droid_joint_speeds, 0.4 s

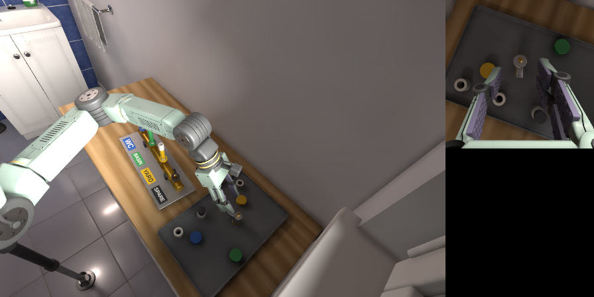R joints -40 93 73 112 85 73 -8, 709 -234 118, 21 -48 -85, -91 -42 1, 48. Torso joints 586. Base. Camera 460 -422 688, 46 47 -75, 78 -62 10

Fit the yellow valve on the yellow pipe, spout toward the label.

[0.19, -0.01, 0.08, -0.16, 0.06, -0.05, 0.05, 0.60, 0.000, 0.000, 0.000, 0.000]
